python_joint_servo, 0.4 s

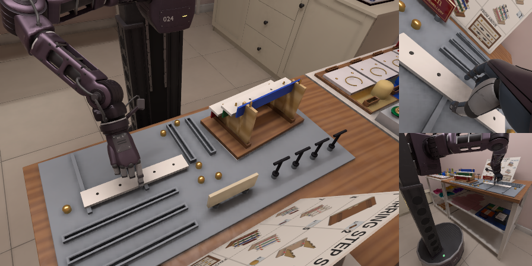R joints 101 66 -124 98 59 -37 54, 534 -331 840, 0 0 -100, 100 -4 0, 26, tips 17 20 105, 17 82 105, 5 37 62, -8 34 55, -18 33 50. Torso joints 605. Base. Camera 938 -425 1399, -57 40 -72, 51 86 8
arm.servo_j([1.758, 1.149, -2.170, 1.711, 1.025, -0.653, 0.941])
arm.gripper.move(0.026)
arm.move_thumb(0.017, 0.020, 0.105)
arm.move_index(0.017, 0.082, 0.105)
arm.move_middle(0.005, 0.037, 0.062)
arm.move_ring(-0.008, 0.034, 0.055)
arm.move_little(-0.018, 0.033, 0.050)
torso.move(0.605)
base.move(0.000, 0.000, 0.000)

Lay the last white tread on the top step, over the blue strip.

arm.servo_j([1.717, 1.134, -2.166, 1.686, 0.993, -0.625, 0.967])
arm.move_thumb(0.017, 0.021, 0.105)
arm.move_index(0.018, 0.083, 0.105)
arm.move_ring(-0.008, 0.034, 0.056)
